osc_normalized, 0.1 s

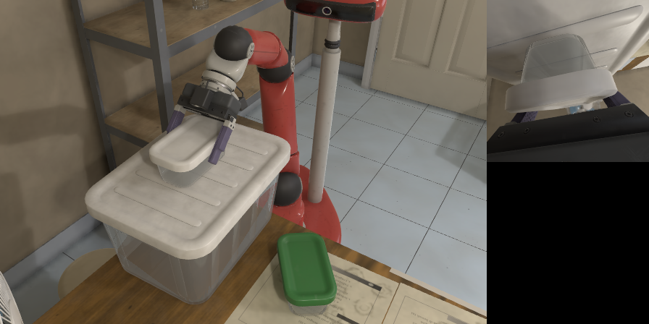R 362 -275 249, 55 -48 -68, 65 76 0, 97. Camera 1093 -298 761, -79 14 -60, 17 98 -1

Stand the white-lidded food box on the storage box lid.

[0.001, -0.001, -0.016, 0.000, 0.000, 0.000, -0.59]
